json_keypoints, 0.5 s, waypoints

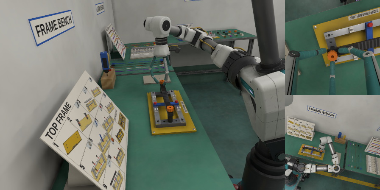R 451 -316 86, 0 -1 -100, 61 79 0, 38, tips 0 -26 199, 22 13 199, -22 12 199. Base. Camera 447 649 510, 11 -88 -46, -99 -8 -7
{"arm": {"points": [451.3, -315.2, 206.1, 433.6, -338.9, 86.3, 469.0, -293.0, 86.0], "thumb": [0.0, -25.6, 199.3], "index": [22.1, 12.6, 199.4], "middle": [-21.9, 12.3, 199.2]}, "base": [0.0, 0.0, 0.000]}

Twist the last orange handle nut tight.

{"arm": {"points": [451.3, -315.4, 206.5, 447.5, -344.7, 86.6, 455.4, -286.8, 86.5], "thumb": [0.0, -25.2, 199.3], "index": [22.0, 12.5, 199.2], "middle": [-22.2, 12.5, 199.3]}, "base": [-0.1, 0.1, 0.000]}
